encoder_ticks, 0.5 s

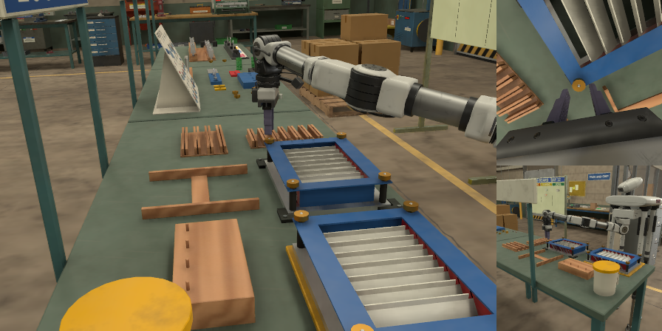R joints 32 100 90 36 85 98 128, 683 -538 114, 1 0 -100, 28 96 0, 38. Torso joints 674. Base. Camera 897 719 488, -11 -93 -36, -99 13 -3
2417,3186,3067,2456,3013,3167,3502,38,674,0,0,2048

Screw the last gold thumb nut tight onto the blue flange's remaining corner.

2470,3231,3065,2348,3011,3216,3554,38,674,0,0,2048
